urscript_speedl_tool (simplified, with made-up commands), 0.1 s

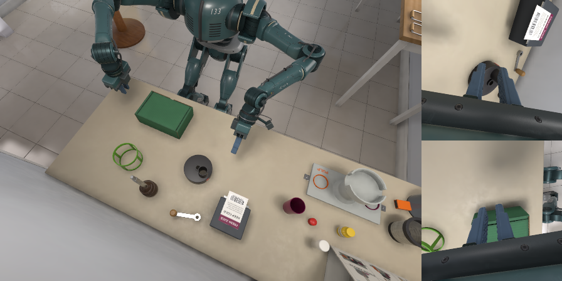R -358 674 544, -9 99 11, 35 -7 93, 14. L 103 704 283, -27 75 -60, -30 -66 -69, 22. Base. Camera 1612, 1 91 41, 100 -1 0

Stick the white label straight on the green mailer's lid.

right: speedl(in_tool([0.000, 0.000, 0.000, 0.00, 0.00, 0.00]), a=5)
right: rq_move(222)
left: speedl(in_tool([0.086, 0.024, 0.013, -0.19, 0.03, 0.00]), a=5)
left: rq_move(204)
set_base([0.000, 0.000, 0.00])
